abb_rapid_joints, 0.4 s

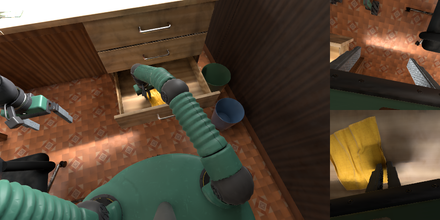R joints -13 77 12 48 -22 57 17, 625 -41 474, 2 -10 -99, -18 98 -10, 12. L joints 19 10 -3 108 1 63 -23, 412 342 774, 0 0 -100, 0 100 0, 110. Torso joints 347. Base. Head -14 63. Camera 95 -14 1314, 44 -11 -89, -25 -97 0
T_ROB_R: MoveAbsJ [-13.0,77.4,12.4,47.8,-21.5,57.0,17.4], vmax, fine, tool0;
T_ROB_R: g_MoveTo 11.7;
T_ROB_L: MoveAbsJ [19.5,9.7,-3.2,107.5,0.7,62.8,-22.9], vmax, fine, tool0;
T_ROB_L: g_MoveTo 110.0;
Set_torso [346.8];
Set_base [0.0,0.0,0.0];
Set_head [-14.4,63.0];

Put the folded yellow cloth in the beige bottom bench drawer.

T_ROB_R: MoveAbsJ [-10.3,70.7,12.9,55.4,-20.9,55.9,16.3], vmax, fine, tool0;
T_ROB_R: g_MoveTo 14.7;
Set_base [0.1,0.0,0.0];
Set_head [-14.5,63.0];
